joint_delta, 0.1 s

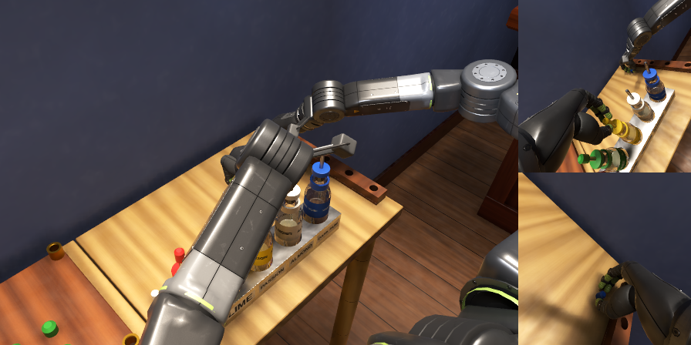R joints 92 11 -102 62 -111 49 -136, 655 -3 18, 0 0 -100, 95 30 0, 18, tips 15 31 124, 24 64 125, 7 64 125, -9 40 67, -21 39 60. L joints 134 71 -107 130 87 -68 45, 405 232 225, 5 -3 -100, -95 29 -6, 8, tips 15 -34 124, 24 -57 125, 6 -58 125, -10 -43 56, -22 -42 51. Torso joints 266. Base. Camera -27 530 775, 60 -41 -69, -56 -83 0

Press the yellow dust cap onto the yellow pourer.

R500500500502499500502492t500504500i500496500m500495500r500500500l500500500 L505496506495510494497503t500502500i499498500m500499500r500500500l500500500 B500500500
